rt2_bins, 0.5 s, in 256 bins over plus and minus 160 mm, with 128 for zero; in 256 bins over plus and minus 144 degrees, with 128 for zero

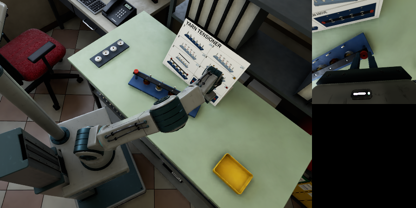R 626 36 103, 0 0 -100, 26 -97 0, 23. Base. Camera 145 -299 1040, 25 38 -89, 90 -42 7

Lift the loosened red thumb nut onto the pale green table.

0 128 128 136 128 128 128 214 128 128 128
